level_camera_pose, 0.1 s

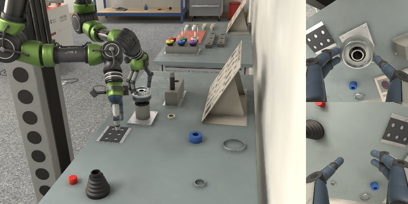R -149 550 1060, 0 100 0, -8 0 100, 61, tips 0 -39 146, 12 38 146, -12 39 146. L -77 552 1379, -1 100 -1, 70 1 72, 74, tips 0 46 145, 12 -44 146, -12 -45 146. Base. Camera 706, -2 41 91, 100 5 0
R463638515500600500492500600061t500500500i500500500m500500500 L481638595499600499570501572074t500500500i500500500m500500500 B500500500

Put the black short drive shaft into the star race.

Rt500501500 L482633596499600500571501570074
